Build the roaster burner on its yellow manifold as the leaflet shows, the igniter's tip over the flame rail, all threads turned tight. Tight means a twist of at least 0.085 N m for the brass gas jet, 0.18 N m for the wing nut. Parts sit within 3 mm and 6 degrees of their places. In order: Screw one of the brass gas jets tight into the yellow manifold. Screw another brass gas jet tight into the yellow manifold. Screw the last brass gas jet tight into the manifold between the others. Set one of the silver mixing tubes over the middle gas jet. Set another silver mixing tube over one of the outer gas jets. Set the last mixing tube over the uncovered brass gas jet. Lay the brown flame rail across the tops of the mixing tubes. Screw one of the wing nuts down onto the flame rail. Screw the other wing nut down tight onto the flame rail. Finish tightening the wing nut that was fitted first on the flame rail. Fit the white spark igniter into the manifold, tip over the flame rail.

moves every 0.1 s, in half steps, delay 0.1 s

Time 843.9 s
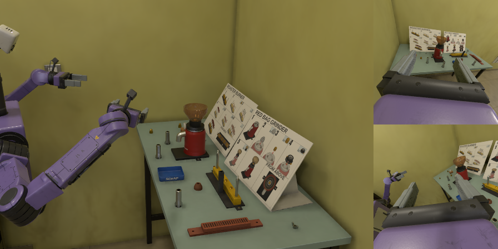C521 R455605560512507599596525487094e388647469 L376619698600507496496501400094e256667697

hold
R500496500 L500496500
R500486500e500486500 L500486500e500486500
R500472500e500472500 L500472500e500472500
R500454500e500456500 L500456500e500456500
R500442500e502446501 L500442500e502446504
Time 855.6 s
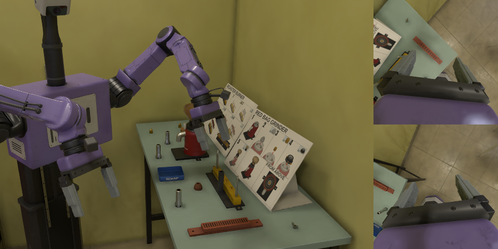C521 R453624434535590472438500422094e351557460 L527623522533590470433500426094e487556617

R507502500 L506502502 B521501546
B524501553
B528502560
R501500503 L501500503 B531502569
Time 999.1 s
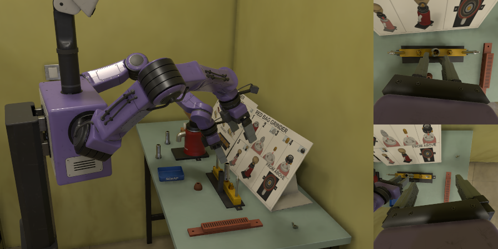C521 R552624543540590520544500410094e487557462 L541671590542590502506500400034e452584626

L454506539498488499500
L426510563497482498500
L409514576494478498500
L399516584496476499500
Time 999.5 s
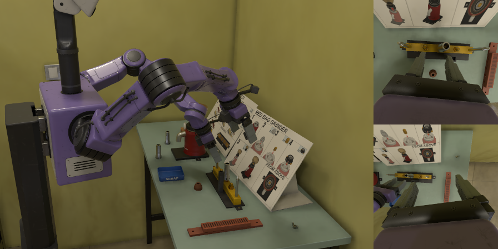C521 R552624543540590520545500410094e487557462 L531672598543590505515498401050e446579634

L396516589496476499500e435460560
L396516589497476501500e432464558
L395514591499476502500
L395514591501478503500
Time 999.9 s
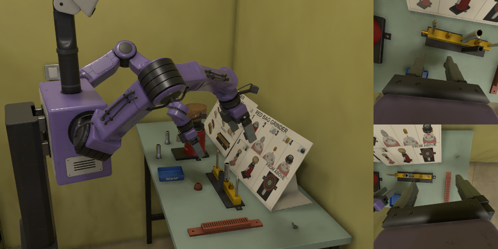C521 R552624543540590520545500410094e487557462 L513675613543590509529496404050e435573644

L394514592501478503500
L394516595501480503500
L394514595502480504500
L396514596504480505500e413492543
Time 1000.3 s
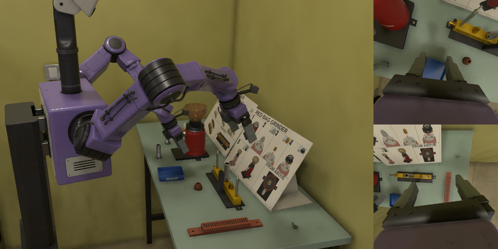C521 R552624543540590520545500410094e487557462 L496677629541590514540496408050e420571654

L396512596505480503500e408492536
L398510597505480503500
L399506596505480503500
L406506589503480502500
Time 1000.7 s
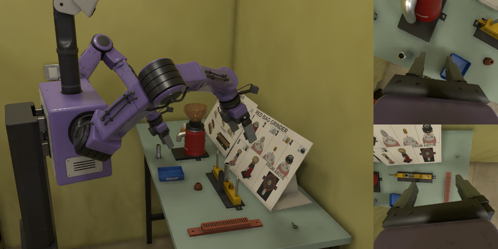C521 R552624543540590520545500410094e487557462 L479679645538591520550498413050e404570660

L420508579503482502500
L441514562501486503500
L461516546502488504500
L481512528
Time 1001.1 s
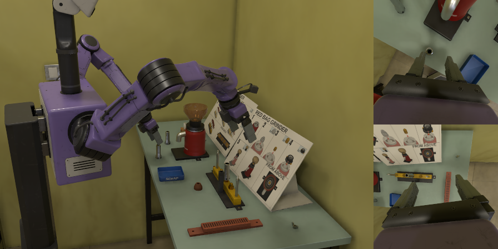C521 R551624543540590520545500410094e487557462 L467681656535591523558499418050e391572663

hold
L497502505
hold
hold
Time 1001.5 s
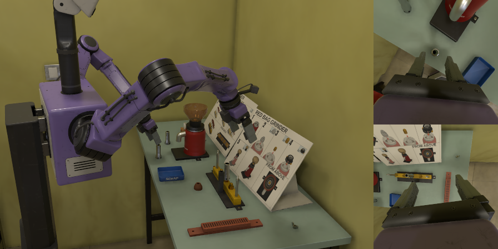C521 R552624543540590520544500410094e487557462 L466681658534591525559500419050e391572663

hold
hold
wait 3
L505514503
L507530507499500497500
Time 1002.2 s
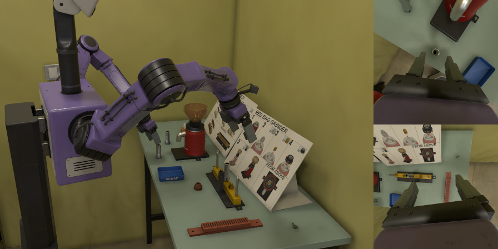C521 R551624543540590520545500410094e487557462 L466682658534591525559500419050e391572663

L514546512
L517552514
L518548512
L515540510
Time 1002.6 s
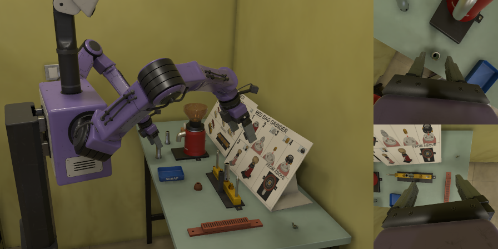C521 R552624543540590520544500410094e486557462 L469690660534591525559500419050e396579666

L512530508
L508522506
L505512503
hold
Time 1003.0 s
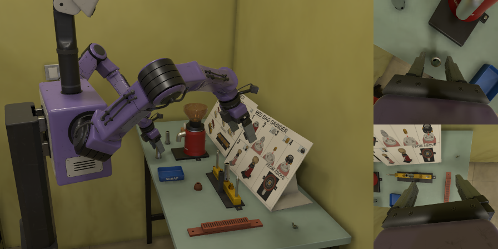C521 R552624543540590520544500410094e486557462 L471694661534591525559500419050e399582667

hold
hold
L500500500500500500460
L500500500500500500460
L500500500500500500464
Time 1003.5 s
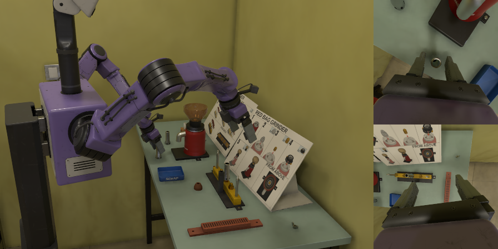C521 R552624543540590520544500410094e487557462 L471694661535590525559499419036e399582667

hold
L502490497
L507474493500504500500
L526460476500508500500
